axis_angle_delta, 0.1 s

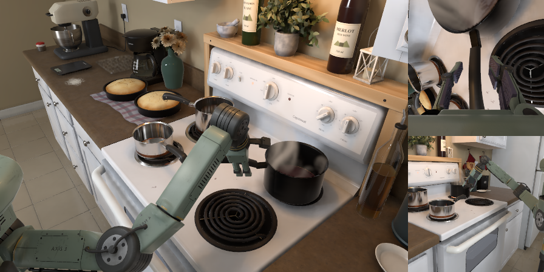R 546 -595 125, 51 -16 -85, -86 -4 -51, 56. Camera -185 -584 681, 83 12 -54, 14 -99 -1

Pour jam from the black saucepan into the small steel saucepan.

position: 0.0 -0.1 0.5; rotation: -0.65 0.76 0.06 8.3
